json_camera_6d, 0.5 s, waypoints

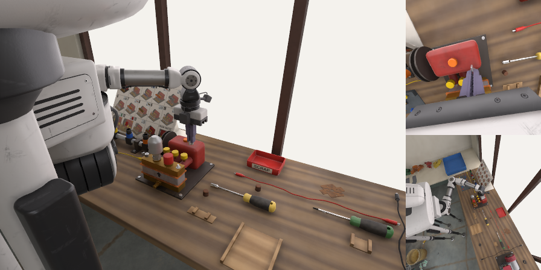R -42 13 878, 0 88 48, 86 24 -46, 3. Base. Camera 567, 0 -88 -47
{"arm": {"position": [-0.042, 0.013, 0.878], "rotation": [0.519, -0.408, 0.751, 0.855, 0.243, -0.458], "gripper": 0.003}, "base": [0.000, 0.000, 0.000]}

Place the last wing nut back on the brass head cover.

{"arm": {"position": [-0.076, 0.056, 0.790], "rotation": [0.518, -0.405, 0.753, 0.855, 0.241, -0.459], "gripper": 0.000}, "base": [0.000, 0.000, 0.001]}
